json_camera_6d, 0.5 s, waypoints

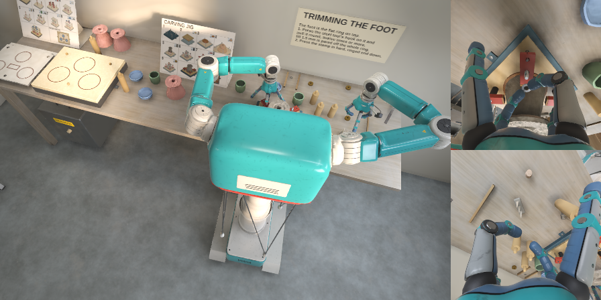R 598 -155 1340, 0 51 86, -95 -27 17, 22, tips 0 -18 111, 96 0 109, 0 18 111, -96 0 109. L 217 -260 1491, 3 58 81, 26 -79 55, 11, tips 0 13 110, 82 0 119, 0 -12 111, -83 0 119. Base. Camera 1256, 0 -52 -86
{"right": {"position": [0.598, -0.155, 1.340], "rotation": [-0.322, 0.813, -0.486, -0.947, -0.275, 0.168], "gripper": 0.022, "thumb": [0.000, -0.018, 0.111], "index": [0.096, 0.000, 0.109], "middle": [0.000, 0.018, 0.111], "ring": [-0.096, 0.000, 0.109]}, "left": {"position": [0.217, -0.260, 1.491], "rotation": [-0.965, -0.194, 0.174, 0.259, -0.791, 0.555], "gripper": 0.011, "thumb": [0.000, 0.013, 0.110], "index": [0.082, 0.000, 0.119], "middle": [0.000, -0.012, 0.111], "ring": [-0.083, 0.000, 0.119]}, "base": [0.000, 0.000, 0.000]}

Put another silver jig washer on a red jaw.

{"right": {"position": [0.598, -0.155, 1.340], "rotation": [-0.322, 0.813, -0.486, -0.947, -0.275, 0.168], "gripper": 0.022, "thumb": [0.000, -0.018, 0.112], "index": [0.096, 0.000, 0.109], "middle": [0.000, 0.018, 0.111], "ring": [-0.096, 0.000, 0.109]}, "left": {"position": [0.214, -0.255, 1.503], "rotation": [-0.964, -0.195, 0.179, 0.263, -0.792, 0.552], "gripper": 0.000, "thumb": [0.000, 0.010, 0.109], "index": [0.082, 0.000, 0.119], "middle": [0.000, -0.008, 0.108], "ring": [-0.086, 0.000, 0.116]}, "base": [0.000, 0.000, -0.001]}
